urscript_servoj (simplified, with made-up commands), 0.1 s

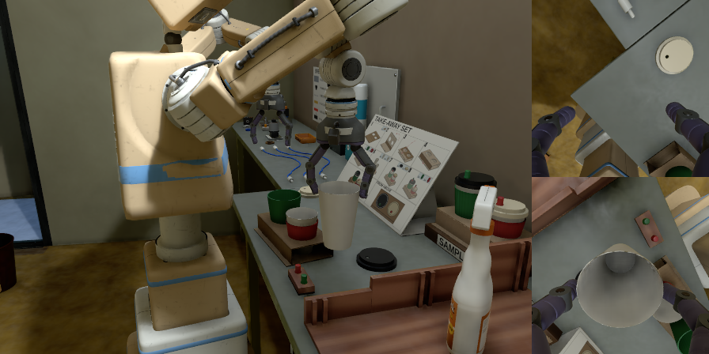R joints 134 40 -113 134 -72 26 41, 292 -256 199, 0 0 -100, -78 63 0, 79, tips 0 -49 146, 0 47 147. L joints 132 41 -123 122 -70 23 -55, 340 288 180, 0 0 -100, 75 -66 0, 94, tips 0 56 146, 0 -55 147. Torso joints 477. Base. Camera -101 -984 487, 30 90 -30, 95 -32 -2
right: servoj([2.3377, 0.6962, -1.9689, 2.3450, -1.2494, 0.4583, 0.7233])
right: rq_move(95)
right: set_thumb([0.000, -0.049, 0.146])
right: set_index([0.000, 0.047, 0.147])
left: servoj([2.3108, 0.7079, -2.1455, 2.1222, -1.2275, 0.4088, -0.9629])
left: rq_move(64)
left: set_thumb([0.000, 0.056, 0.146])
left: set_index([0.000, -0.055, 0.147])
set_torso([0.477])
set_base([0.000, 0.000, 0.0000])

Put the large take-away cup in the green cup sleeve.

right: servoj([2.3772, 0.5671, -1.8901, 2.2377, -1.2514, 0.5761, 0.6233])
right: rq_move(101)
right: set_thumb([0.000, -0.048, 0.146])
right: set_index([0.000, 0.046, 0.147])
left: servoj([2.3100, 0.7075, -2.1460, 2.1202, -1.2272, 0.4087, -0.9643])
left: set_thumb([0.000, 0.055, 0.146])
set_base([0.000, 0.000, -0.0001])
